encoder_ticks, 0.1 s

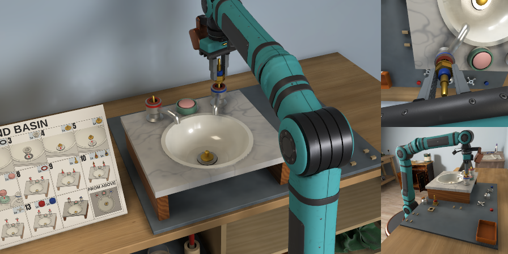R joints -3 4 81 0 94 -18, 692 32 233, 0 0 -100, -36 93 0, 30. Camera -496 402 924, 79 -18 -58, -25 -97 -3
2015,2092,2974,2047,3122,1838,30

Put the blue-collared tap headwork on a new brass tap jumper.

2014,2091,2981,2047,3117,1839,14
